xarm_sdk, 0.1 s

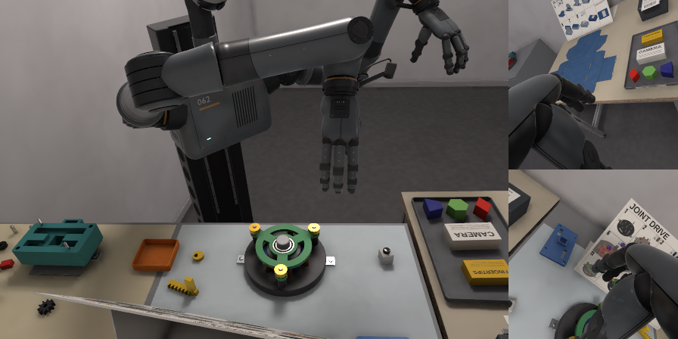R 532 47 244, 0 1 -100, 70 -72 -1, 96, tips 17 -13 122, 29 106 123, 6 107 125, -18 107 121. L 371 504 281, 0 0 -100, -100 0 0, 96, tips 17 13 122, 29 -106 123, 6 -107 125, -18 -107 121. Base. Camera 941 -355 663, -73 36 -58, 52 85 -12
right.set_servo_cartesian([532.1, 46.7, 244.3, -179.4, -0.5, 44.2])
right.set_gripper_position(850)
right.move_thumb(16.9, -12.6, 122.0)
right.move_index(29.1, 106.0, 123.5)
right.move_middle(5.6, 106.9, 124.6)
right.move_ring(-18.0, 106.8, 121.1)
left.set_servo_cartesian([371.1, 503.8, 281.1, 180.0, 0.0, -90.0])
left.set_gripper_position(850)
left.move_thumb(16.9, 12.6, 122.0)
left.move_index(29.1, -106.0, 123.5)
left.move_middle(5.6, -106.9, 124.6)
left.move_ring(-18.0, -107.0, 121.0)
base.move(0.0, 0.0, 0.0)

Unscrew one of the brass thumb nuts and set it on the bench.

right.set_servo_cartesian([512.6, 27.3, 200.2, -179.4, -0.5, 20.2])
left.set_servo_cartesian([370.8, 503.9, 281.1, 180.0, 0.0, -90.0])
base.move(0.1, 0.0, 0.0)
